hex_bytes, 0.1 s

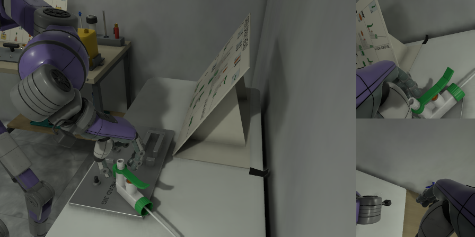R -291 91 354, 0 100 0, 86 0 -51, 96, tips 15 -12 123, 21 106 124, 4 106 125, -13 107 122. L -105 426 452, 0 100 0, -84 0 -55, 36, tips 15 -21 124, 23 -72 125, 6 -72 125, -10 -40 66. Camera 508, 1 56 83, 100 -3 0

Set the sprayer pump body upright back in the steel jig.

800800800800800800000800800800800800800800800800800800800800800800800800800B097FF7CC80080082E800800834800800800800
